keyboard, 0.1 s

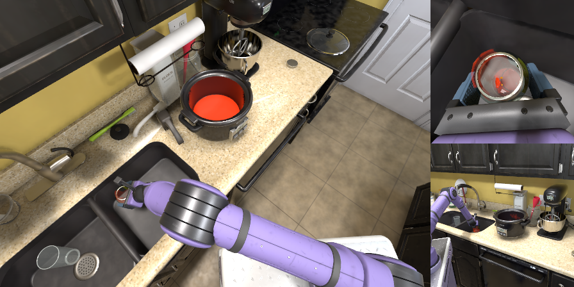R -376 866 224, -78 62 12, 16 0 99, 81. Camera 1708, 0 88 48, 100 0 0

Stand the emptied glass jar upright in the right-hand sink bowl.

> f9 x10
